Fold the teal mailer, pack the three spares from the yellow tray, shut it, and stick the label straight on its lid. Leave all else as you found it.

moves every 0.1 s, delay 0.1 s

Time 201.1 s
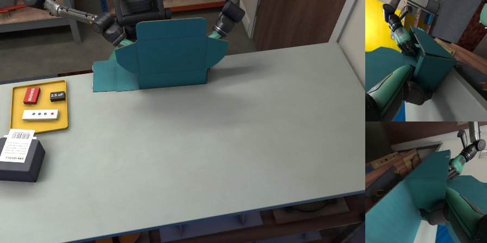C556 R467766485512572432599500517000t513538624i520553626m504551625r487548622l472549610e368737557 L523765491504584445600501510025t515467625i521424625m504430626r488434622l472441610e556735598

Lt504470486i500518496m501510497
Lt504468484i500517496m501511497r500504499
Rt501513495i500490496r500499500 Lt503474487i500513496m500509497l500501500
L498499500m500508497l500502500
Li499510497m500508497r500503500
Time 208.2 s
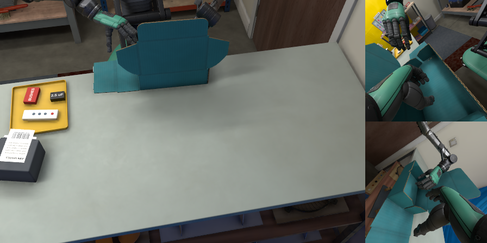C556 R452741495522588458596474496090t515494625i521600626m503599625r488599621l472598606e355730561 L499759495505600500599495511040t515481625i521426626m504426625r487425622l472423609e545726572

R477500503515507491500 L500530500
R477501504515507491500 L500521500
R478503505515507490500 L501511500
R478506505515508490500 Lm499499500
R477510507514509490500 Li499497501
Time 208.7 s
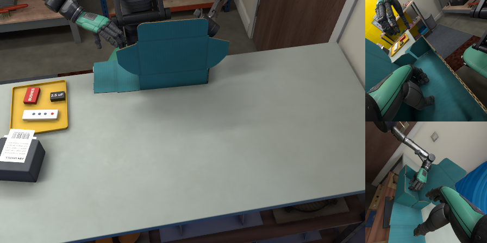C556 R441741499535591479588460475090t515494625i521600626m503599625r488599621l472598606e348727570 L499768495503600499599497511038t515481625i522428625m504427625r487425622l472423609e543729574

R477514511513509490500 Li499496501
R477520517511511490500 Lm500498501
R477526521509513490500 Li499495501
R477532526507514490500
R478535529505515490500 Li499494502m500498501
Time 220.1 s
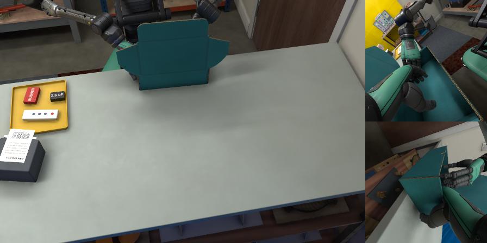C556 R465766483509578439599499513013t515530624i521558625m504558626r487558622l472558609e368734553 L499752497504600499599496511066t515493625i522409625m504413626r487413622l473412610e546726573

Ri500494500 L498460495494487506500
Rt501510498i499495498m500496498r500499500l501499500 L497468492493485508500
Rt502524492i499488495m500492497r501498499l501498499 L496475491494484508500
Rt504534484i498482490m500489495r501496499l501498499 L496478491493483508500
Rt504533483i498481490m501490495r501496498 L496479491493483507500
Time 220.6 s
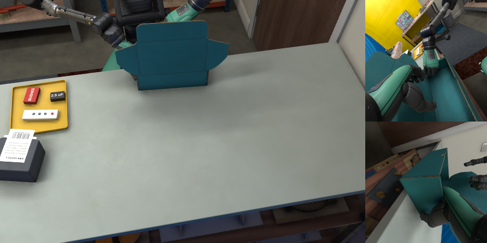C556 R465766483509578438599499513005t515534624i521554626m504554625r487556621l472554609e368734553 L497732495496599489594508532066t515494625i521413626m504413626r487412622l473411609e549724574

Rt504534483i497480490m501488495r500497499 L496478491493484507500
Rt504533484 L495478491493484508500
L495478491492484508500
L494479490492484507500
L494479490493483507500
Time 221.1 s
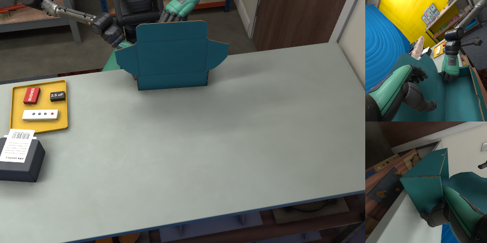C556 R465766483509578438599499513003t516535623i522554625m504553625r488554621l472553609e368734553 L495720490487596474579526556066t515494625i521413626m504413626r487412622l473411609e549727577

L494479490493483508500
L494478490492484508500
L493478490492484508500
L493478489493484507500
L493479489493483507500l499498499
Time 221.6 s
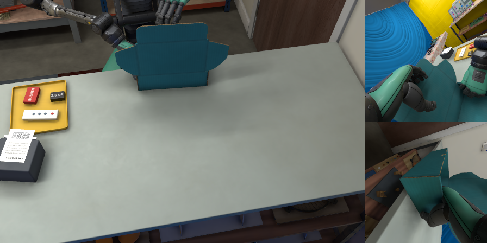C556 R465766483508578438599500513003t516535623i522554625m504553625r488554621l472553609e368734553 L492708485484589458555543572066t515494625i521413626m504413626r487412622l473411609e546730577

L493479489492483507500
L492482487492484508500l500498499
L492487484493484508500l500498499
L492504478495487506500
L493525473496492503500
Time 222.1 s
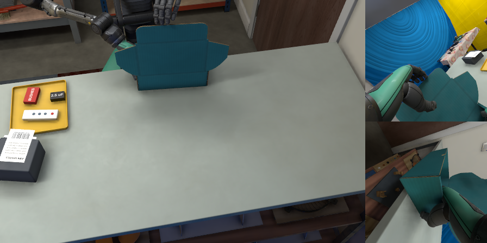C556 R465766483508578438599500513003t516535623i522554625m504553625r488554621l472553609e368734553 L488698479487581443526558577066t515494625i521413626m504413626r487412622l473413610e538732573

L495534474496497501500l499497499
L497529481494499499500
L498517490489500498500
Rm501488493 L499508498484500498500
L499502503481500497500
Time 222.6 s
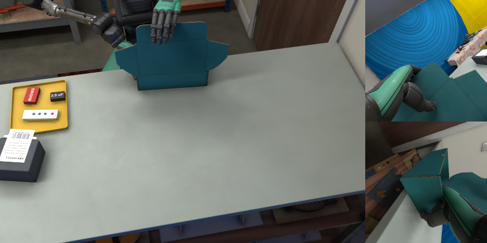C556 R465766483508578438599500513003t516535623i522554625m504553625r488554621l472553609e368734553 L485709469490574434519567572066t515494625i521413626m504413626r487412622l473413610e533738577

L499502504481500497500
L499503504481500497500t500498500m500501500r500503500l499496499
L500505504481500497500t500492500i500503500m500502500r500506500
L500508503480500497500i500503500
L500512501480500497500
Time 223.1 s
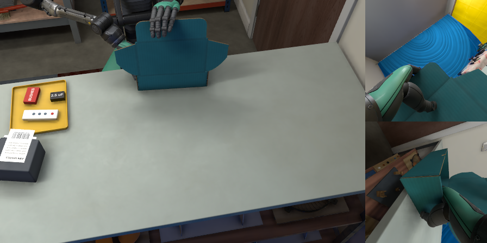C556 R465766483508578438599500513003t516535624i522553625m504553625r488554620l472553609e368734553 L485709471493549413522586546067t516495625i521412626m504414626r487415622l473411609e530747589

L500517499481500497500t499494500
L501523497483500497500
L501528495487500497500t500499500
L502530494491500498500t500505500i501502501m500498500r500494500l500501500
L502523494495499499500
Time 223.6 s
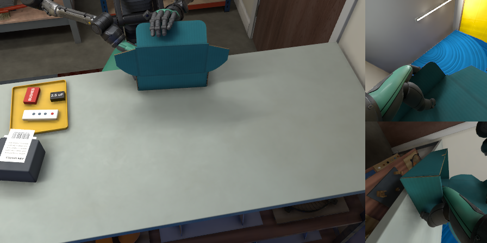C556 R465766483508578438599500513003t516535624i522553625m504553625r488554620l472553609e368734553 L484714472493521402526595518060t515488625i520411625m504415626r487418622l472409609e515754600

L502513495497499499500i501502500
hold
Lt500501500i500504500
L501503497
Rt503534483i498481491r500497499l500499500
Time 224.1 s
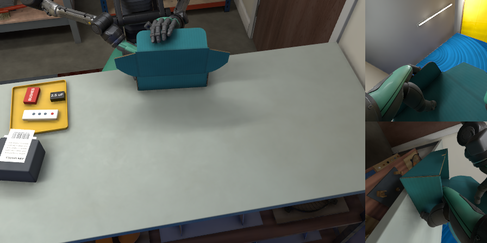C556 R465766483508578438599500513003t516535624i522553625m504553625r488554620l472553609e368734553 L485719471494515401527595512065t515493625i521412625m504413626r487412622l472410609e510754601

hold
Rt503533484i498482492
Rt503531486i501483493l500498499 L500494493504497503500
Rt503529487i500484493m501489494 L499482487510494507500
Rt502529487l500499500 L498474489515492509500
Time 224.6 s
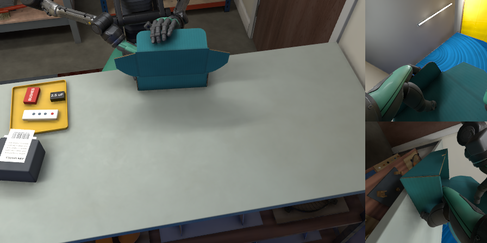C556 R465766483508578438599500513003t516535624i525553625m504553625r487553620l472553609e368734553 L484719470495516402526596515065t515493625i521413625m504413626r487412622l472410609e509754601

Rt500529487m501491495r501499500 L498473496517492508500e505494483
Rt500528488l501499500 L498473507518492507500e522493483
L500473517518493505500i501500500e533491480
R498508500499500504500 L499472529518495504500i500498500e539487479
R499507500499500509500t500527489m499491496 L497472538519498502500e542482476
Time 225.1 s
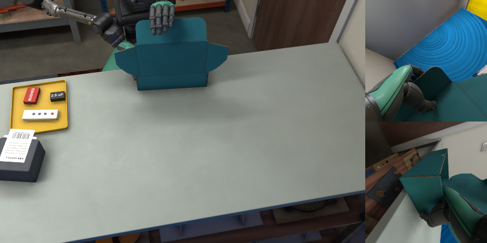C556 R465766482508578437599500513003t517534624i526553625m505552625r488553621l472552609e368734553 L484706471503544410510589544065t515494625i521415626m504413626r487412622l472410609e514751592

R501505500498501513500 L503475542519501499500e539480480
R501504499498501514500 L513484542518504495500i500501500m500501500r500501500l500502501e534483488
R502503493499498511500 L525496535515508491500t500496500i500505500m500505500r500505500l500505500e538487503
R502503485500493506500 L535507527511511488500e546489517
R503503478500490503500 L541513520509513486500r500504500
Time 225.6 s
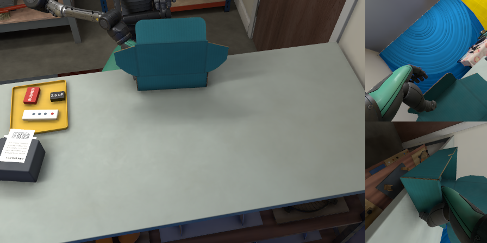C556 R466766482496576436598517513004t518533624i526553625m504551625r488552620l473551609e373733549 L489697492504568427516572568064t515493625i521414626m504414626r487413622l472412609e534743585

R503503477500490502500 L542515518508513486500t500499500i500501500r500502500
R503503483500493501500 L542514518508513486500t500491499i500505499m500503499
R501503492 L542514519508513486500t500498500i500501500m500501500
L541514519508513486500
L541515519508513486500m500499500
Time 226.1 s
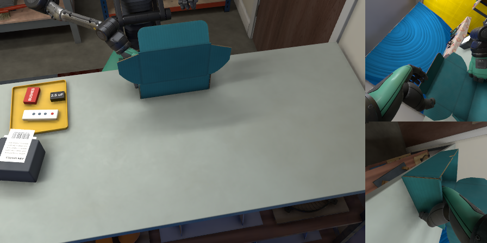C556 R467766473504576435595517526003t518533624i525553625m504550624r488552620l473551609e376730544 L511704502507576435548555569050t515485624i521421625m504419625r487417622l472415609e559734601

L540515518508513487500i500499500
L540514518508513487500e518476533
L540514519508513487500e512481527
L540514519508513486500e509484523
Rt498528488i494484492m501494496 L540515519508513486500e507487518
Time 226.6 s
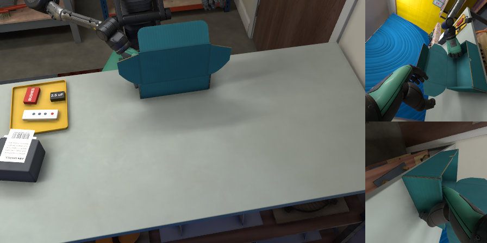C556 R467766473504576435595517526003t518533624i525553625m504550624r488552620l473551609e376730544 L533711512512581442573532560054t515488625i521418625m504418625r487417622l472415609e571721620

L541514518508513486500e504489514
L541515519508513486500e503491511
L541514518508513486500e503491509
L530511514507509490500
L514505506
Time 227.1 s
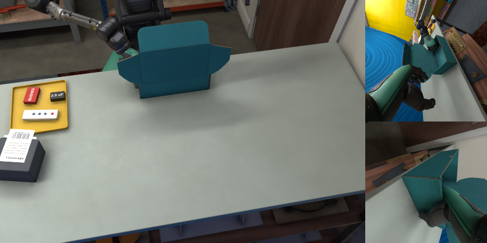C556 R467766473504576435595517526003t518533624i526552625m504550624r488552620l473551609e376730544 L554718522520583449590505544054t515488625i521418625m504418625r487417622l472415609e574716627

hold
hold
Rt497529487m500495497
B503497499
B509490498
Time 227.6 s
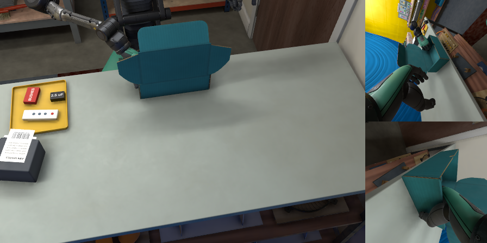C556 R467766473504576435595517526003t518533624i526553625m504550624r488552620l473551609e376730544 L558720523522584451591500541054t515488625i521418625m504418625r487417622l472415609e574715628

B518481495
B527473493
B533467491
B536462490
B537459489
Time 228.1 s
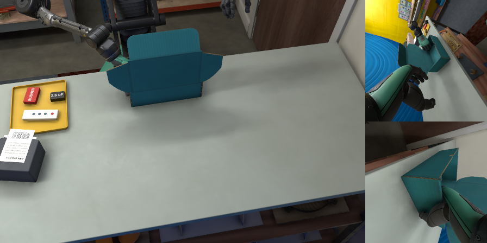C556 R459765462503576435595518525003t518534624i526553625m504551624r488552620l473551609e367730533 L550719511521584450592501539054t515488625i521418625m504418625r487417622l472415609e567715613

R491505493501500501500 B538460491
R493505494 B535463492
B530470493
B523478494
B515487497
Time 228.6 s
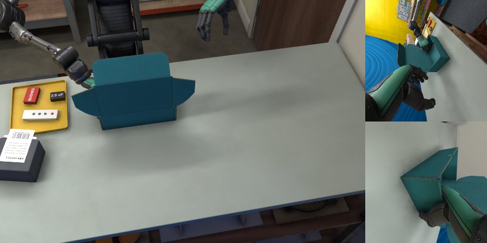C556 R437766438501576435596517522003t518534624i526553625m504551624r488552620l473551609e349730514 L529719484520584450593500536054t515488625i521418625m504418625r487417622l472415609e553713586

hold
Ri494482492
hold
hold
Ri502488495m501492496
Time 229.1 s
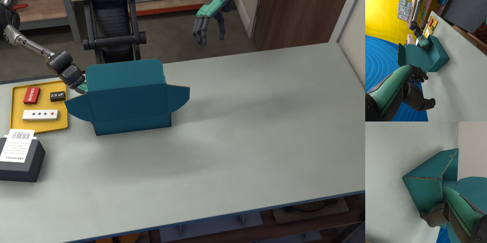C556 R434766435500576435596518521003t515534624i518554625m504552625r488552620l473551609e346730511 L527719480519584449593500536054t515488625i521418625m504418625r487417622l472415609e550713582

L497501495
hold
Rt500527488i500485493
hold
Ri498484493
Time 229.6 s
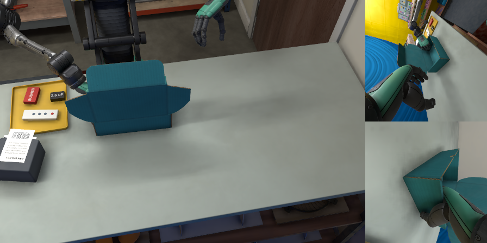C556 R434766435499576435596518521004t515535624i521554626m504552625r488552620l473551609e346730510 L527719480519584449593500536054t515488625i521418625m504418625r487417622l472415609e550713581

R499502498500500500500t499526489m501493496 L499501497
R498501498501501499500t499513496i499492498m501497499
R497499498501501497500t501500500i502499500m500499500
R497498498501502495500t501499500i502501500m500501500r500501500l500501500
R497498498502502495500t500499500i501502500m499501500r500502500l500502500
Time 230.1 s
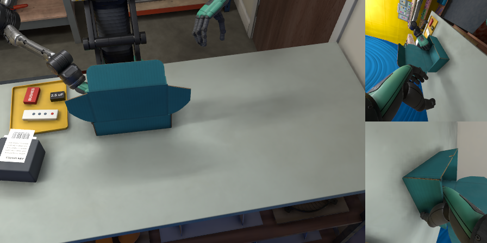C556 R434765435500577436597516520005t515533624i520555626m504553625r488552620l473551609e346730511 L527720480519584449593500536054t515488625i521418625m504418625r487417622l472415609e550713582

R497499499502502495500t500499499i501503499m500502499r500503500l500503500
R497498498502502495500t500500499i501501500r500501500
R496485502506502495500t500495500i501507500m500509500r500508501l500508500
R495464507512502497500t500490500i500512500m500514500r500513501l499513501
R494453510516504497500t500486501i500517500m500517501r499518501l498519501
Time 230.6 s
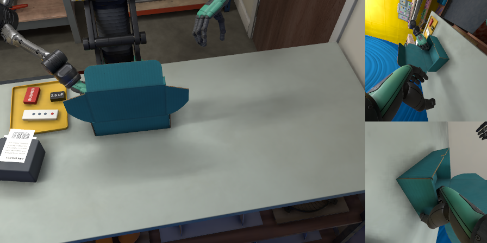C556 R433762435505580440598506517012t515531624i522558625m504556624r488555621l473555609e343730512 L527720480519584450593500536054t515488625i521418625m504418625r487417622l472415609e550713582

R493455511516508497500t500486500i499517500m500517500r500513501l500519500
R491468510514512496500t500492500r500511500l499515500
R489482508511515496500m500506500r500508500l501509499
R488494506509517496500
R488499505507519496500
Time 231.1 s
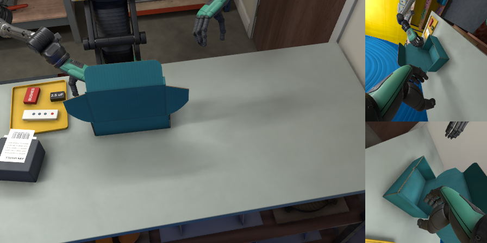C556 R429743442503591460600497502048t515515624i521579625m504578625r488576622l472580609e341725509 L527720480519584449593500536054t515488625i521418625m504418625r487417622l472415609e550713582

R489501505506519496500
R489502505505519496500
R489502505505519496500
R488502504506519496500
R488502504506519496500
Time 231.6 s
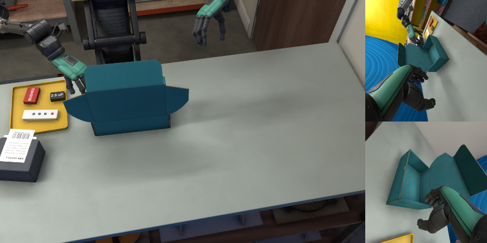C556 R423742446499595469594491468049t515515624i521579625m504579625r488579622l473582609e336726514 L527720480519584449593500536054t515488625i521418625m504418625r487417622l472415609e550713582

R488503504506519496500
R489502505506519496500
R489503505506518496500
R488503504505519496500
R487503504506519496500
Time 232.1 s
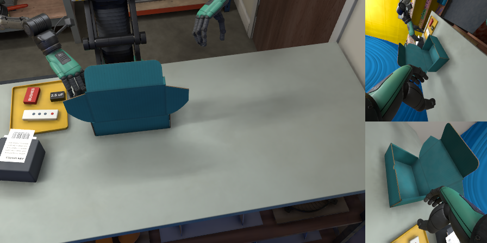C556 R418742449498598480577489438049t515515624i521579625m504579625r488579622l473582609e334728518 L527719480519584449593500536054t515488625i521418625m504418625r487417622l472415609e550713582

R488502505506519496500
R488502504506519496500
R488503505506519497500
R487503504506518497500
R487504505505518496500
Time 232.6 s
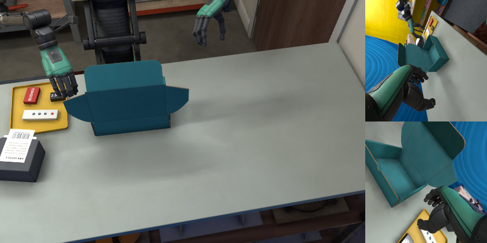C556 R412743453500600490551492414049t515515624i521579625m504579625r488579622l473582609e333731522 L527720480519584449593500536054t515488625i521418625m504418625r487417622l472415609e550713582

R486505505505519496500
R483509507506519496500
R479514508506519496500
R473524511505514497500
R469536513503508499500
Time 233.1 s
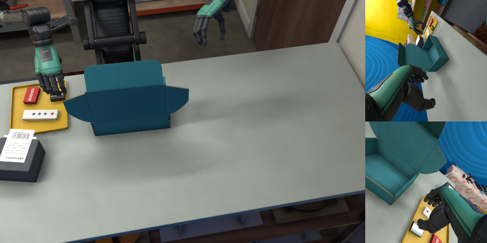C556 R405746457506600499519498402049t515515624i521579625m504579625r488579622l473582609e332733527 L527720480519584449593500536054t515488625i521418625m504418625r487417622l472415609e550713582

R475533511
R487518506
hold
R499502498
Rt500501500i500499500r500499500l500498500
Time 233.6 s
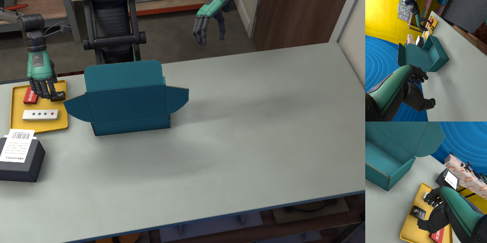C556 R396756462507600501512500401049t515515624i521579625m504579625r488579622l473582609e324732538 L527719480519584449593500536054t515488625i521418625m504418625r487417622l472415609e550713582

R500510498t500504500i500498500m500499500
R502522498500499500500t500508500i500496500m500498500
R503529498501498500500t500502500i500499500m500499500
R501528499t500498500
R499520499
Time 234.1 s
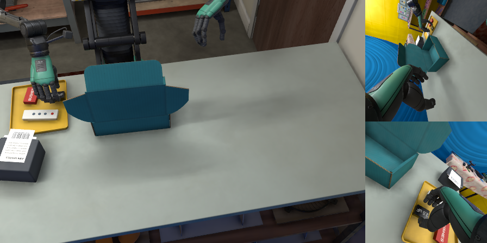C556 R397763461507600501513500401042t515520624i521576625m504577625r488578622l473580609e325734539 L527719480519584449593500536054t515488625i521418625m504418625r487417622l472415609e550713582

hold
R499504499
Ri500499500l500498500
Rt500505501i500495500m500496501r500495500l500494500
Rl500494500
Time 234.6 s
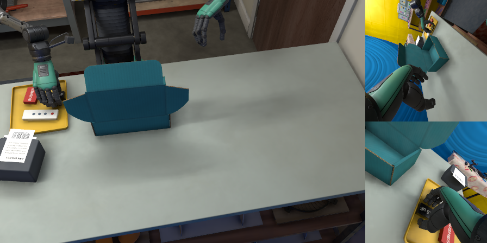C556 R397767461507600501514500401045t515516624i521577625m504577625r488578622l473579609e326734541 L527719480519584449593500536054t515488625i521418625m504418625r487417622l472415609e550713582

Rt500505500i500495500m500496501r500495500l500494500
Rt500505500i500495500m500495500r500495500l500494500
Rt500505500i500495500m500495500r500495500l500494500
Rt500505500i500495500m500495500r500495500l500495500
Rt500505500i500495500m500495500r500495500l500495500
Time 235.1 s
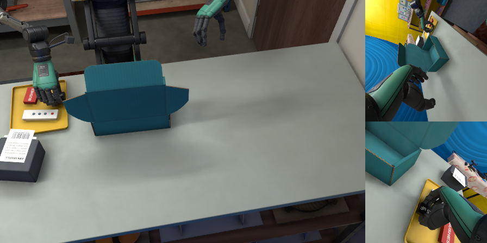C556 R397767461507600501514500401030t515524625i521568626m504570625r488569622l473568609e326734541 L527720480519584449593500536054t515488625i521418625m504418625r487417622l472415609e550713582

Rt500501500i500499500m500495501r500495500l500496500
Rm500495500r499500500l500496500
Rm500495500l500496500
Rt500506499i500497500m500500499r500499500l500499500
Rt500511498i500494499m500499500
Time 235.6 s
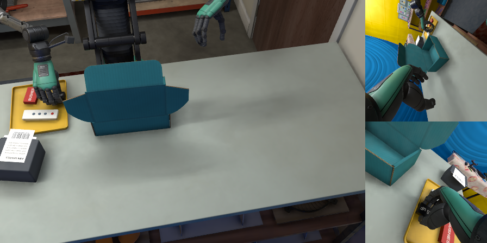C556 R397767461507600501514500401029t515523625i521568626m504566625r487567622l473562609e326734540 L527720480519584449593500536054t515488625i521418625m504418625r487417622l472415609e550713582

Rt501515496i500493498m500498499r500498499
Rt501515496i500493498r500497499
Rm500497499
Rt500513497i500492498r500498500
hold
hold
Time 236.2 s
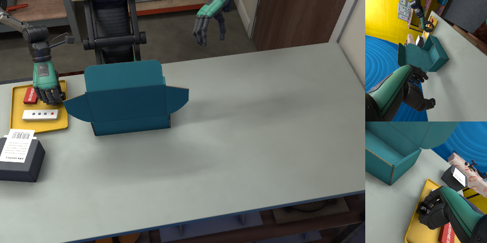C556 R397767461507600501514500401026t516526625i521567626m504567625r487566622l473563609e326734541 L527720480519584449593500536054t515488625i521418625m504418625r487417622l472415609e550713582

R500486499
R503467499500498500500t499511498i500493499r501498499
R511454497500493500500t499510498
R521454496501488500500
R534460494501484500500m501498500r500499500
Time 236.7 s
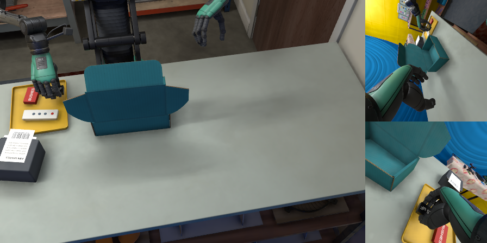C556 R399756461507600501517500402027t515525625i521567626m504567625r488566622l473563609e326733536 L527719480519584449593500536054t515488625i521418625m504418625r487417622l472415609e550713582

R543469493500482500500i499494498
R550483492500482500500t500510498
R554494492500482499500i499495498r500498499
R557501492500482499500
R557503492500483499500
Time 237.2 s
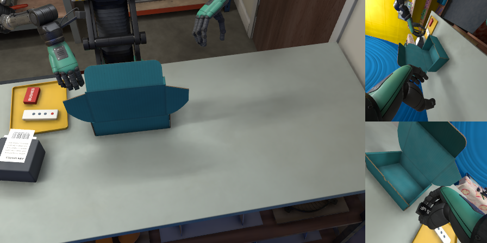C556 R421742458506600503546500411027t515525625i521567626m504567625r488567622l473563609e341734518 L527720480519584450593500536054t515488625i521418625m504418625r487417622l472415609e550713582

R557504491500483500500t500509498r500499500
R557504491500483500500
R557504491500483499500
R554508492500484499500
R539525494500489499500
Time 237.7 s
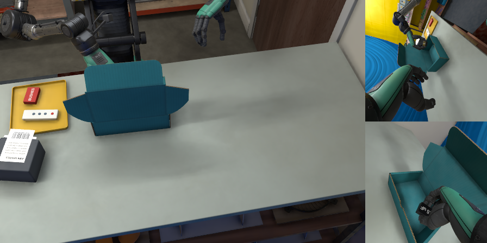C556 R451742454504600506571501430027t515525625i521567625m504567626r488567622l473563609e363731505 L527720480519584450593500536054t515488625i521418625m504418625r487417622l472415609e550713582

R521544496500494499500
R507555498500498499500
R501553498
R498542499
R498527499
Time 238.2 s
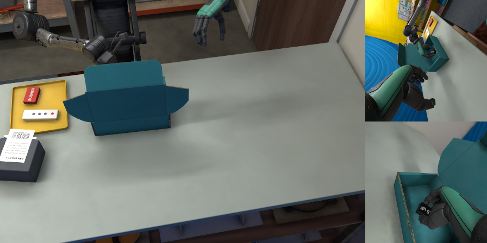C556 R463761452503600506579501438027t515525625i521567625m504567626r488567622l473563609e371734507 L527719480519584450593500536054t515488625i521418625m504418625r487417622l472415609e550713582

R499513499
R499506499
hold
hold
R498503499t500505499i500497500m500499500
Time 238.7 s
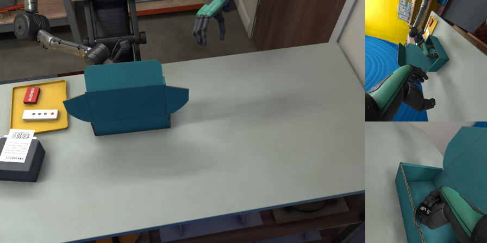C556 R463767452504600505579500438027t515525625i521567625m504567625r488566622l473563609e370736509 L527719480519584449593500536054t515488625i521418625m504418625r487417622l472415609e550713582

R498502499t500501500i500500501m500500501r500501500
Rt500499500i500501500m500501500l500501500
R499500499t500498500i500502499m500502500r500502500l500502500
R499491499t500498500i500502499m500503500r500503500l500503500
R500479498t500497500i500503500m500503500r500503500l500504500
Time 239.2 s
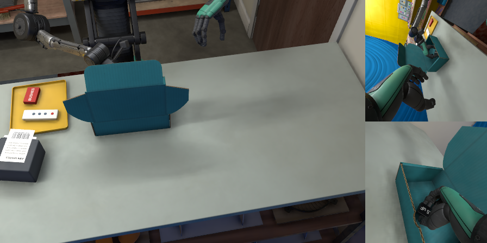C556 R462767452504600506578501438031t515523625i521569625m504568625r487568622l473565609e370736509 L527720480519584450593500536054t515488625i521418625m504418625r487417622l472415609e550713582

R500464498t500496500i500504500m500504500r500506500l500510500
R497456499500499500500t500499499i500502500m500502500r500503500l500507500
R485459499500496500500t500495499i500506500m500506500r500507500l500510500
R471472500501493500500t500491500i500511500m500511500r500511500l500510500
R457486501501490500500t500489500i500511500m500511500r500511500l500512500
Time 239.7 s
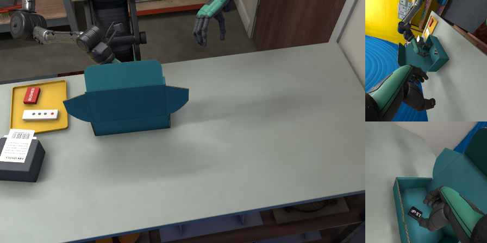C556 R459748452504600505581500441041t515519624i521574625m504574625r487575622l473576609e370731504 L527720480519584449593500536054t515488625i521418625m504418625r487417622l472415609e550713582

R449496502501489500500m500508500
R446500502501488500500
R446501502501487500500t500499500
R445501501501487500500
R445502501501487500500
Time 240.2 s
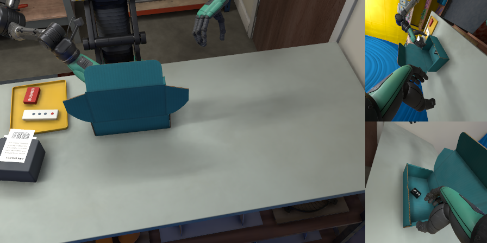C556 R433745454503600506591500458060t515509624i521584625m504584625r487584622l473586609e351730508 L527719480519584449593500536054t515488625i521418625m504418625r487417622l472415609e550713582

R445501502501487500500
R445501502501487500500
R445501502501487500500
R446502501501487501500
R446502501501487501500
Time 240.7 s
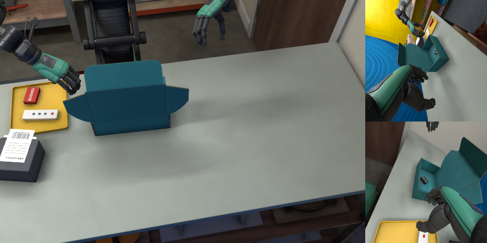C556 R406744457502600506598500480060t515509624i521584625m504584625r487584622l473586609e334727516 L527719480519584449593500536054t515488625i521418625m504418625r487417622l472415609e550713582

R446505502501488500500
R448513505501491500500
R452523508501495501500
R456531510501497501500
R462532510
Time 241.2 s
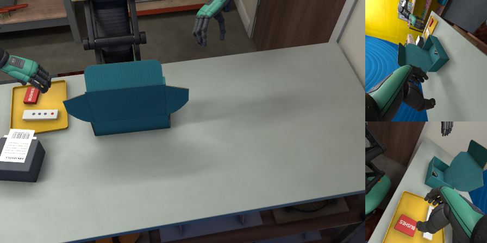C556 R380749460500600507600500496060t515509624i521584625m504584625r487584622l473586609e322722525 L527720480519584449593500536054t515488625i521418625m504418625r487417622l472415609e550713582

R476522506500500500500
R491510501
hold
hold
R499502498
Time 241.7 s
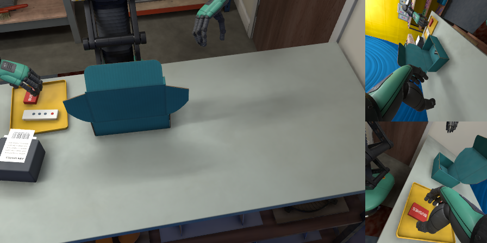C556 R372756463500600507600500496060t515509624i521584625m504584625r487584622l473586609e318721533 L527720480519584449593500536054t515488625i521418625m504418625r487417622l472415609e550713582

hold
R498502498
R498503498
R498503498
hold
hold
